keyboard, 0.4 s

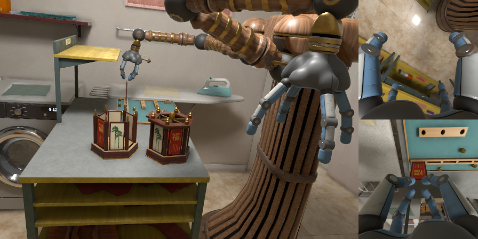R -312 364 1798, -22 97 -4, -55 -15 -82, 31, tips 0 -25 179, 26 0 179, 0 26 179, -26 0 178. L 296 202 571, 0 100 0, -2 0 100, 195, tips 0 110 179, 110 0 179, 0 -110 179, -110 0 179. Base. Camera 544, 3 33 94, 99 -10 0

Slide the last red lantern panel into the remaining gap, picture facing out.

R> d1 f24 s1 k1 e2 l1
